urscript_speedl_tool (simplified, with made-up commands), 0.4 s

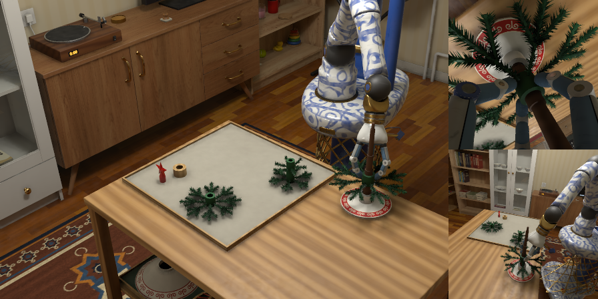R 373 1017 1452, -11 92 -38, -24 -40 -88, 30, tips 0 -19 144, 24 12 146, -22 10 146. Base. Camera 1123, -3 53 85, 100 5 0

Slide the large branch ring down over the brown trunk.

speedl(in_tool([0.000, -0.002, 0.001, 0.00, 0.00, 0.00]), a=5)
rq_move(205)
set_thumb([0.000, -0.022, 0.008])
set_index([0.046, 0.020, 0.018])
set_middle([-0.047, 0.014, 0.018])
set_base([0.000, 0.000, 0.000])
